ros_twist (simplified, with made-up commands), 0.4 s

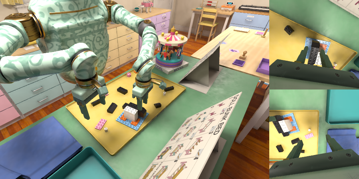R 499 -210 197, 0 1 -100, 22 -98 -1, 79. L 557 3 106, 0 -1 -100, 20 -98 1, 42. Base. Camera 883 -386 598, -55 56 -62, 72 69 -1

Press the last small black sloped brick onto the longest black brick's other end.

right_twist: {linear: {x: 0.000, y: 0.000, z: 0.000}, angular: {x: 0.00, y: 0.00, z: 0.00}}
right_gripper: {position: 0.079}
left_twist: {linear: {x: 0.007, y: 0.173, z: -0.037}, angular: {x: -0.01, y: 0.00, z: -0.96}}
left_gripper: {position: 0.047}
cmd_vel: {linear: {x: 0.000, y: 0.000}, angular: {z: 0.000}}
